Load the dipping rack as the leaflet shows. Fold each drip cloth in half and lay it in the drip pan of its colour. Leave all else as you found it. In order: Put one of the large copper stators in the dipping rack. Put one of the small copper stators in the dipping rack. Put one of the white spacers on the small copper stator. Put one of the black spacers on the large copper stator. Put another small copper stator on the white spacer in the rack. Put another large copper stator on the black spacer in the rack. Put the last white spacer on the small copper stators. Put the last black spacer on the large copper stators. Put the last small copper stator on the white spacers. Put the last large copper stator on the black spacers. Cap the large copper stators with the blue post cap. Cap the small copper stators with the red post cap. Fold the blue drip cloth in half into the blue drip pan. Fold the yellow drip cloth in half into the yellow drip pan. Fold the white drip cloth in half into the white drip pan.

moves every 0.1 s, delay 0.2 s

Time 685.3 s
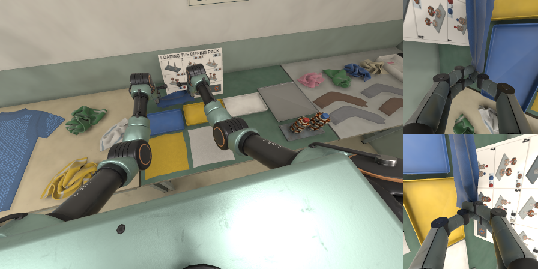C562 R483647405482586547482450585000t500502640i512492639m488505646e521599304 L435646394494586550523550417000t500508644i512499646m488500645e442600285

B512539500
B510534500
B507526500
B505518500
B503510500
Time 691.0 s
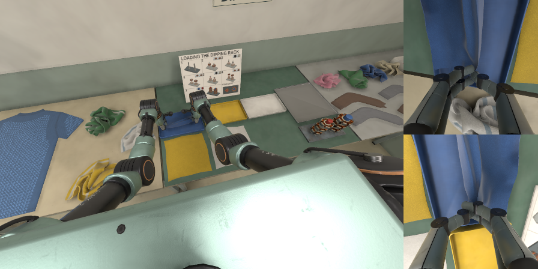C562 R489681375488598516477482596000t500502640i512492639m488504646e526609294 L441680364502598519523518404000t500507644i512498646m488500645e446610274

R503506489496500499500 L502507488495500499500t500470480
R503505491496500499500 L502505490496500499500
R502504493 L502503492
R502501495498500500500 L501502494498500499500
hold
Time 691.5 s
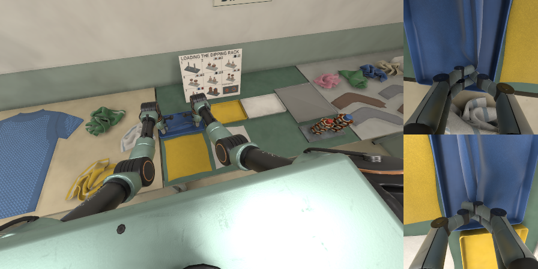C562 R490685370490599508476490597000t500502640i512492639m488504646e526609294 L442684359504599511523510403000t500507644i512498646m488500645e446611274

R501499498
hold
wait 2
R501497499500500499500 L500498498
R501495499499500499500 L501496498499501500500
R501491498498500499500 L501492497498501500500
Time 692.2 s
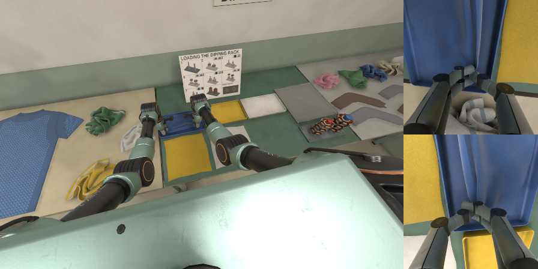C562 R491685369490599507477491597000t500502640i512492639m488504646e526609294 L442684358504599510524509403000t500507644i512498646m488500645e446611274

R501487498496500499500 L501487498497500499500
R501484497495499499500i500492495 L501485497495500499500
R501483497495499499500 L500482497494500499500
R501482496495500499500 L501481497494501499500
R501481496494500499500 L500480497495501498500
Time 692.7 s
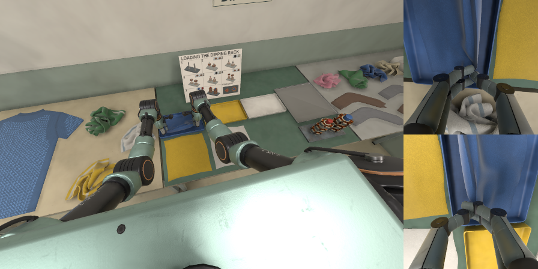C562 R491680368492600501476497597000t500502640i512492639m488504646e526607296 L442679357505600504523503403000t500507644i512498646m488500645e445609276

R501482496494500499500 L501482496495500498500
R501482496495500499500 L500482496495500499500
R501482495496500499500 L501482495495500499500
R501482495495499499500 L501482495495501499500
R501482495495499499500 L502482495495501499500
